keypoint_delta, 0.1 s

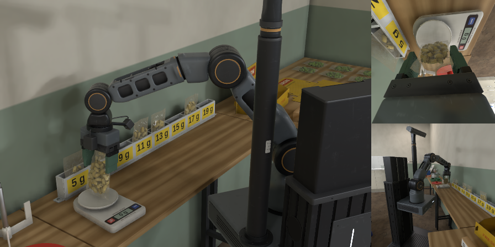R -233 627 1189, -4 100 -7, 84 0 -54, 68. Base. Camera 758, 0 39 92, 100 0 0

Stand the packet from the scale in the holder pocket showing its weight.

R491485486518500519518500538 B500500500
